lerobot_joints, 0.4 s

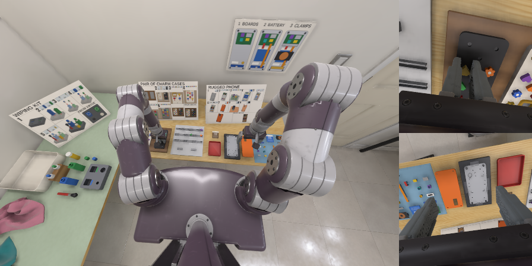R joints 11 10 34 118 0 18 -11, 336 -241 1050, 0 0 -100, 0 100 0, 94. L joints 17 60 23 92 -2 5 -16, 404 294 849, 0 0 -100, 3 100 0, 17. Torso joints 853. Base. Camera 8 4 1711, 48 3 -88, 6 -100 0
{"right_j1.pos": 10.9, "right_j2.pos": 10.3, "right_j3.pos": 34.1, "right_j4.pos": 118.0, "right_j5.pos": 0.1, "right_j6.pos": 17.6, "right_j7.pos": -11.0, "right_grip.pos": 100, "left_j1.pos": 16.8, "left_j2.pos": 60.4, "left_j3.pos": 22.6, "left_j4.pos": 92.1, "left_j5.pos": -2.5, "left_j6.pos": 4.6, "left_j7.pos": -15.8, "left_grip.pos": 18, "t1.pos": 852.9, "forward.pos": 0.0, "left.pos": 0.0, "turn_left.pos": 0.0}

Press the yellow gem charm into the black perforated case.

{"right_j1.pos": 10.8, "right_j2.pos": 10.4, "right_j3.pos": 34.0, "right_j4.pos": 117.8, "right_j5.pos": 0.0, "right_j6.pos": 17.8, "right_j7.pos": -10.8, "right_grip.pos": 100, "left_j1.pos": 16.9, "left_j2.pos": 63.0, "left_j3.pos": 22.5, "left_j4.pos": 89.8, "left_j5.pos": -2.6, "left_j6.pos": 4.4, "left_j7.pos": -16.1, "left_grip.pos": 0, "t1.pos": 852.8, "forward.pos": 0.0, "left.pos": 0.0, "turn_left.pos": 0.0}
